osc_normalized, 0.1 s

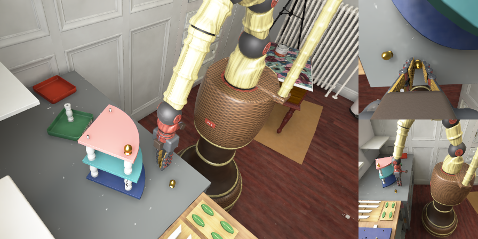R 527 3 793, 0 1 -100, 0 -100 -1, 22. Base. Camera 994 368 1628, -59 -41 -70, -67 73 14

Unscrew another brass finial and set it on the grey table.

[0.000, 0.001, -0.004, 0.000, 0.000, 0.000, 1.00, 0.000, 0.000, 0.000]
